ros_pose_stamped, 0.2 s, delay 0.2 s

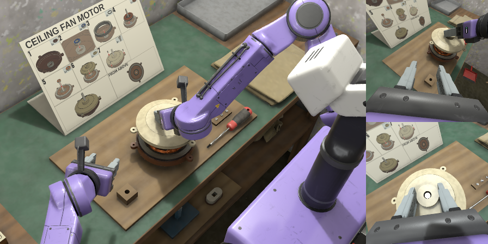R 514 -121 977, 66 -33 -68, -45 -89 0, 48. L 485 132 1026, 40 -73 -55, -87 -49 1, 46. Base. Camera -27 532 1924, 39 -53 -75, -74 -66 8
right_pose: {position: {x: 0.5138, y: -0.1210, z: 0.9771}, orientation: {x: 0.891, y: -0.212, z: 0.390, w: 0.092}}
right_gripper: {position: 0.0475}
left_pose: {position: {x: 0.4850, y: 0.1321, z: 1.0261}, orientation: {x: 0.761, y: -0.444, z: 0.405, w: 0.243}}
left_gripper: {position: 0.0459}
base: {forward: 0.0000, left: 0.0000, turn_left: 0.000}

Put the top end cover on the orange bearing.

right_pose: {position: {x: 0.5130, y: -0.1203, z: 0.9560}, orientation: {x: 0.891, y: -0.212, z: 0.391, w: 0.092}}
right_gripper: {position: 0.0375}
left_pose: {position: {x: 0.4846, y: 0.1321, z: 1.0262}, orientation: {x: 0.761, y: -0.444, z: 0.405, w: 0.243}}
